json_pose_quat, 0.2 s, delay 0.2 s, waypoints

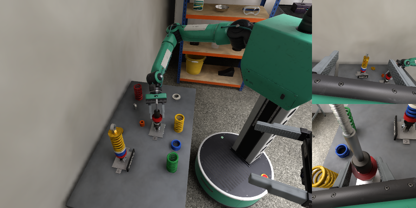R 551 -270 883, 36 68 -64, 88 -47 0, 54. L 621 213 1292, 53 -84 -12, -85 -53 2, 110. Base. Camera 872 259 1584, -37 -61 -70, -85 53 -2
{"right": {"position": [0.551, -0.270, 0.883], "rotation": [0.220, -0.777, -0.464, -0.365], "gripper": 0.054}, "left": {"position": [0.621, 0.213, 1.292], "rotation": [0.328, 0.660, -0.355, 0.576], "gripper": 0.110}, "base": [0.000, 0.000, 0.000]}

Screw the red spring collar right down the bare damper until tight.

{"right": {"position": [0.551, -0.270, 0.860], "rotation": [0.216, -0.777, -0.467, -0.362], "gripper": 0.044}, "left": {"position": [0.621, 0.213, 1.291], "rotation": [0.328, 0.659, -0.355, 0.576]}}
